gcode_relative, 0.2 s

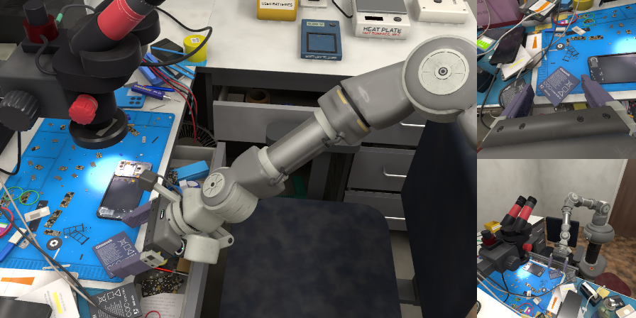R 652 364 37, 51 61 -60, 76 -65 0, 93. Camera 159 519 727, 55 -45 -71, -63 -78 0

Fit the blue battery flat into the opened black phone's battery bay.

G91 G1 X4.7 Y-1.6 Z0.4 A1.0 B-0.4 C12.5 S92.7
